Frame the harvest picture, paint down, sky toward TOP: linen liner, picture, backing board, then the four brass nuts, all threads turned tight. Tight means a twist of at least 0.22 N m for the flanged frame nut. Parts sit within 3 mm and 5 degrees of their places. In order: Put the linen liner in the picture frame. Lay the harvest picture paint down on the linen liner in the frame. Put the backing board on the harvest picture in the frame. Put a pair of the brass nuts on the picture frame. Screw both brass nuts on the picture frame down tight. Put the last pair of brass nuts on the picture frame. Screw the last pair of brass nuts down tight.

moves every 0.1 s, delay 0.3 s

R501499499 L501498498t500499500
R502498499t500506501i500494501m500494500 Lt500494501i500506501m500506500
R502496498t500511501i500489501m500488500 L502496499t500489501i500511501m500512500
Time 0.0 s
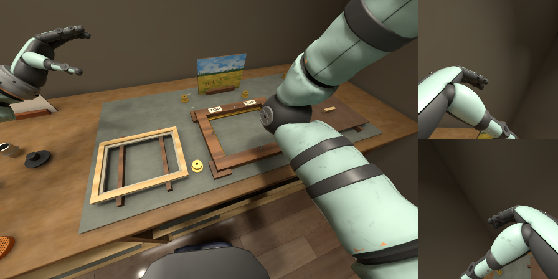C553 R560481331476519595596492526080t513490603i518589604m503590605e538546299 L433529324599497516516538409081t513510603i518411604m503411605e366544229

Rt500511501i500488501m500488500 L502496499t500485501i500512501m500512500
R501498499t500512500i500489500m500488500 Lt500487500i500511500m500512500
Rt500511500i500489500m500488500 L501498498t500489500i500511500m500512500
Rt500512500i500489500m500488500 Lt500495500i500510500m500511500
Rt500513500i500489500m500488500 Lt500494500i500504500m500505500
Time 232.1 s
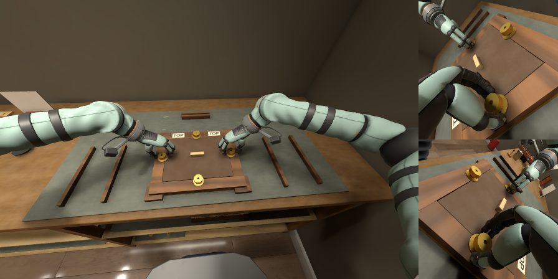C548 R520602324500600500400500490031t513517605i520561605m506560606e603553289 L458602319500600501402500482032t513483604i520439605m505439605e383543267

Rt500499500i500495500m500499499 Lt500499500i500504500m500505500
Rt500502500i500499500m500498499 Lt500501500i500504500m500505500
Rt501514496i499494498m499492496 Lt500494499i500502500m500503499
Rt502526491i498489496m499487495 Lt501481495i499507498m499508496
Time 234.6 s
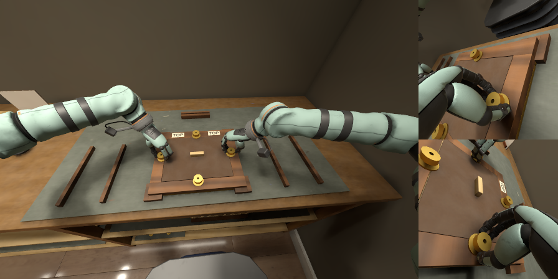C549 R520601324500600500409500540023t506521604i522557605m505556606e607546285 L458602318499600500409499541022t526479604i520441605m504448604e390548275

R500499500501493500500m499500500 L500499500t494501501m501498501
Rt502501500 Lt496500500
hold
Rt501504500i500497500m500497500 L500498498501498500500t498496500i500503500m500503500
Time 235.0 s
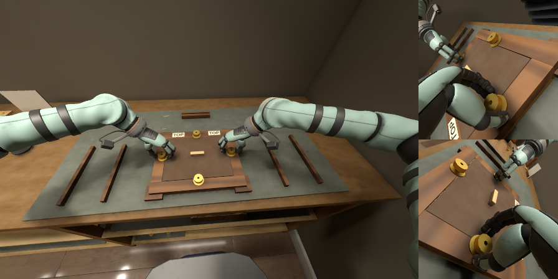C549 R520601324500600500401500511038t511514604i521564605m506566605e606549287 L458602318500600500400500502038t516485605i520436605m505435605e385546270

R500497498t501505500i500494500m500495500 L500498498501486500500t499495500i500505500m500505500e496492495
Rm500495500 L499498499500477500500t500495500i500505500m500505500
Rt500504500i500494500m500495500 L500497499500483500500t500495500i500505500m500505500
R501499499t500504500i500494500m500495500 Lt500495500i500505500m500505500
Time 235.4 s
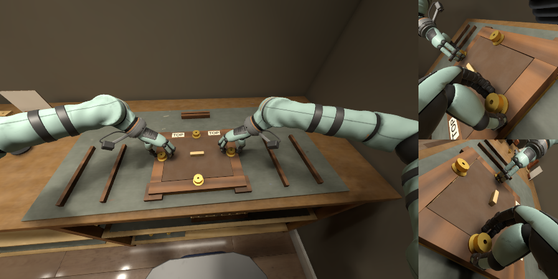C549 R520602324500600500401500511034t512516604i520562606m505563605e606549287 L458602318500600501400500498034t513484605i520438605m506437605e384544268

Rt500504500i500494500m500495500 L500499499500499500500t500500499i500505500m500505500
Rt500499500i500499500m500495500 L500499499t500501500i500505500m500505500
Rt500506499i499495499m500497499 Lt500498500i500501500m500501500
Rt502519494i498489496m500492496 Lt501485497i499506498m499505498
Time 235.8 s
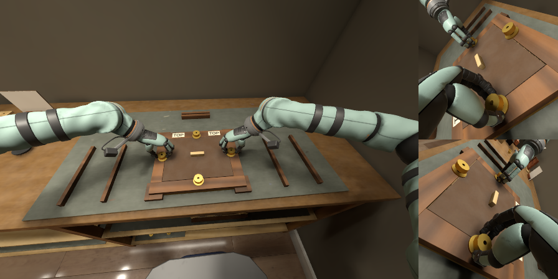C548 R520601324500600500401500511024t513520605i521556606m505557605e606549287 L458602319500600501402500478024t513480605i520444605m506443605e383542267

Rt503530488i497483494m499487493 Lt503473491i498512496m499510495
Rt503529488m499487494 L500499499500502500500t504465485i497517494m499515493
Rt503522492i498487496m499490496 L501498499500513500500t504470488i498515495m500513494
Rt503524491i497486495m500489496 L501498499500526500500t503477492i498513496m500510496
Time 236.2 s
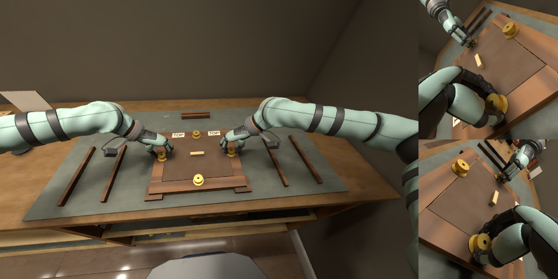C549 R520602324500600500401500511020t512522604i521555605m505555605e606549287 L458602319500600500402500478021t512478605i520445605m505445605e383542267

Rt503523492m500490496 L501498499500532500500t503474490i498515495m500511495
R500498499 L501497498500531500500t501470488i498517494m499512495
Rt504526490i497485495m500488495 L501496498500521500500t499467485i498519492m499513494
Rt504529488i497483494m500487494 L501496498500510500500t497468486i498519493
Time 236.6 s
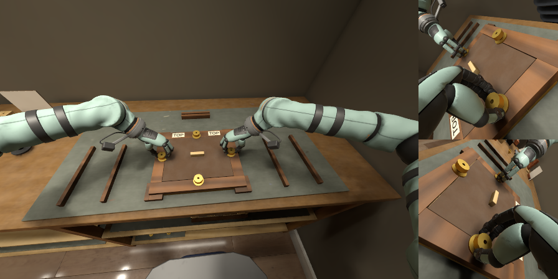C549 R520602324500600500401500511019t512523604i521555605m505555605e606549287 L458602319500600500400500504020t516478605i520444606m505447605e385545269

Rt504531487m500486494 L502496498t495468486m500511495
L502496498501501501500t494468485
L501497499
L500497500
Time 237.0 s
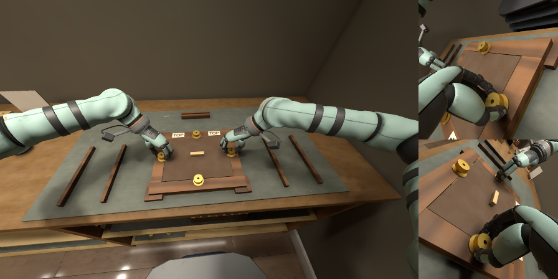C549 R520601324500600500401500511019t512523604i520555606m505555605e606549287 L458601319500600500404500529018t519477605i521445605m504449604e389548274

L499497499t493468485m501510495
L499497497
L500497496t492469486
L501498496
L502500498
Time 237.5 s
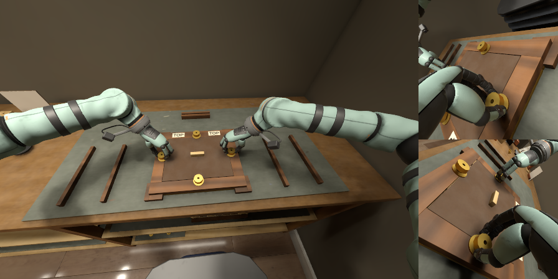C549 R520601324500600500401500511019t512523604i520555606m506555605e606549287 L458601319500600501404499529018t519476604i521444606m503448604e389548274

L502501499t491469485m501512494
L501502498500503500500
L500502498500505500500
L500501499500509500500e508501507
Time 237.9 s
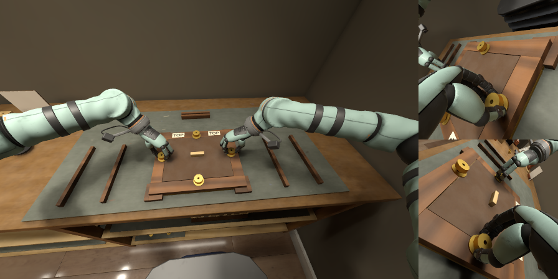C549 R520601324500600500401500511019t512523604i520555605m506555605e606549287 L458602319500600501404499529018t518477604i521445605m504448604e389548274

Rt504525490i499486495m499489495 L500501498500513500500t490468485m501511495
Rt504522492i499488496m499491496 L500500498500512500500
Rt505525490i498486495m499489495 L500499498500509500500t488468485
Rt504522492i497488496m500491496
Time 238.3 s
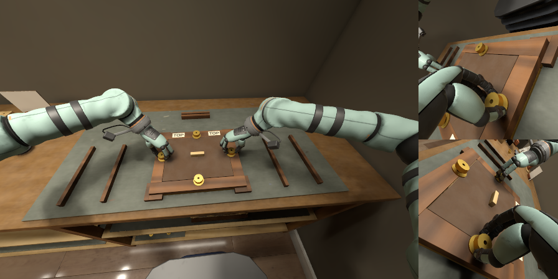C548 R520602324500600500401500511019t512523604i520555605m506555605e606549287 L458602319500600501407500538018t518477604i521445605m504449604e391548276

L500499497
Rt503525491i497485495m500489496 L497498497500502501500t514477490i497519493m500511495
Rt504527489i497483494m499486494 Lt514490497
Rt504529487i497481493m499484493 L495499499m499511495
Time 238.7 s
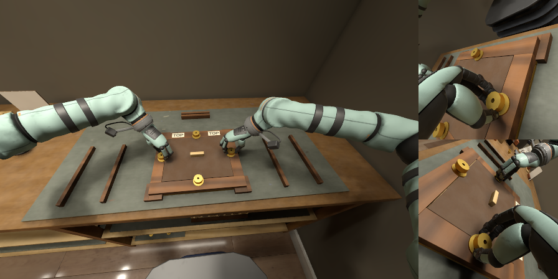C549 R520602324500600500401500511019t513523604i521555606m505555605e606549287 L459602319501600501411500546005t501467600i521446605m505452603e392549276

L494499499t511490496i496516494m498512494
L493495498t508499501i497509497m499505497
L492491498500499500500t508517507i498497500m501493501
L493487499500496500500t509529508i499488500m502485501
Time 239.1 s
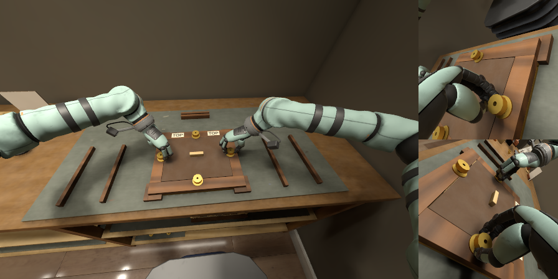C549 R519602324500600500401500511019t512524604i521556606m504556605e605549287 L459602319500600500412500548000t503455596i522450605m506452603e392549277

L495486499500491501500t509534508i500486500m501485501
Rt504523492i497485495m501488495 L497489499500484500500t508528504i498487500m500488501
Rt504523492i497487495m501490496 L499492499500477500500t504511501i499494500m500495500
Rt505526490i497485495m500489495 L500496498500469500500t502502500e485490485
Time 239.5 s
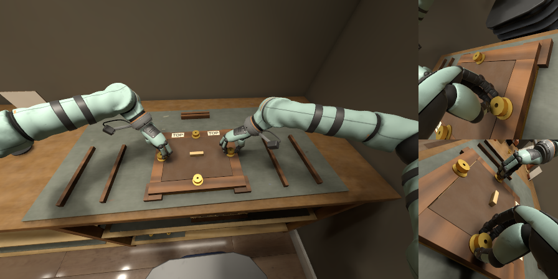C549 R520602324500600501401500511019t512524604i521555606m504555605e605549287 L458598318500600500410500544015t508471603i521444605m505443605e391546276

Rt504522492i497488496m500491496 L500498498500464500500t500498500i500501500
L499500499500463500500
Rt504523491i497487495m500490495 L500503499501464500500
Rt504526490i497485495m500488495 L500506499501471500500
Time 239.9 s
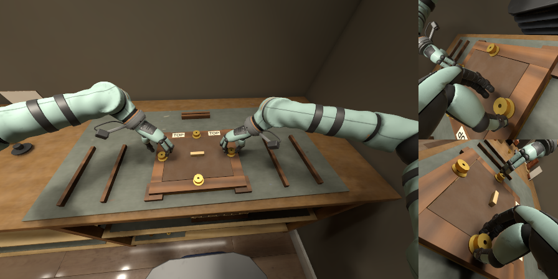C549 R520602324500600500401500511019t512523604i521554605m505555605e606549287 L457596318499600500400499506040t513488605i520435605m506435605e384541269

Rt505529487i497483493m499487494 L500508499500480499500
Rt505531486i497482493m499486494 L500508499500489499500
Rt505531487 L501507499
L500505499
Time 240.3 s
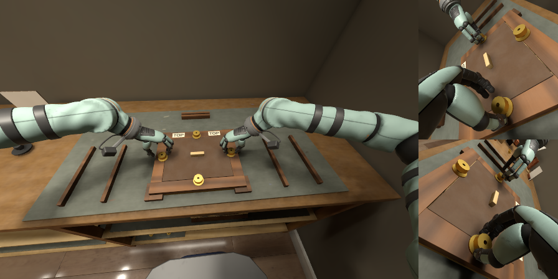C548 R520602324500600500401500511020t512523604i520555605m505555605e606549287 L457598319499600500407499462039t513486605i520435605m506435605e381538265

L500503499
hold
hold
hold
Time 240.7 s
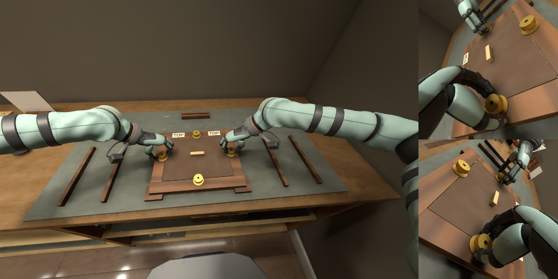C548 R520602324500600500401500511019t512523604i519555605m504555605e606549287 L457602319500600500412500453039t513486605i520435605m506435605e381539265

Lt499495500i500505500m500505500
L500498500
Lt500495500i500505500
Lt500495500i500505500m500505500
Lt500496500i500505500m500504500
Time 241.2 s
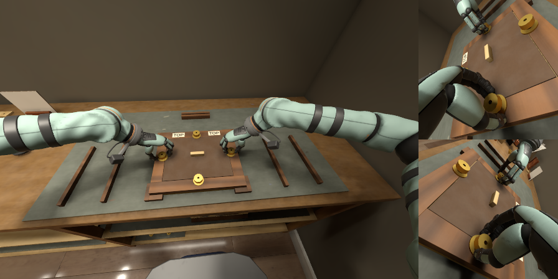C548 R520602324500600500401500511019t511523604i519555605m504555605e606549287 L457602319500600500411500454032t513483605i520439605m506439605e381539265

Lt500496500i500505500m500505500
Lt500495500i499500500m500505500
Lt500495499i499503499m500502499
Lt501482494i499509497m499507497
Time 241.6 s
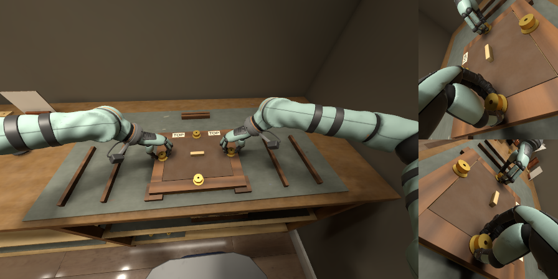C548 R520602324500600500401500511019t511523604i519555605m504555605e606549287 L457602319500600500411500454023t513479605i520443606m506444605e381539265

L500499499500502500500t502476491i499513496m499510495
L500499499500511500500t502478492
L500499499500521500500t502478492i498513496m500511496
L500498499500525500500t502477491i498514496
L499498499500523500500t500474489i498516495m500512495e507509509
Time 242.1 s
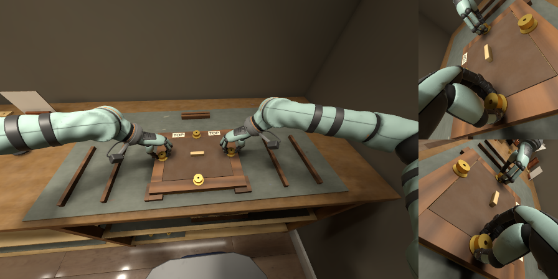C548 R520602324500600500401500511019t511523604i519555605m504555605e606549287 L457602319500600500408500460020t513476604i520444605m505444604e382540265

L497498499500516500500t498471487i498518494m500513494
R500498499 L495498499500509500500t496471487i497520493m500513494
R497498500 L492498499501506500500t494472487
R493498501 L490498499501505501500t493473488i496522492
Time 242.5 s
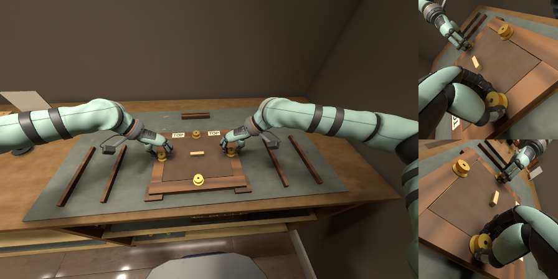C549 R520602324500600500401500511019t511523604i519555605m504555605e606549287 L457602319500600500400500490018t519475604i521442606m504446604e383543268

R489498501 L486499500500505501500
R485498502m501488495 L482499501500505500500t492476489i498526491m501516493
R481498502 L479499501500505500500t497479490
R480498502t504534485i499485494m501491496 L479499501500505501500t503476488i498525493m501516493
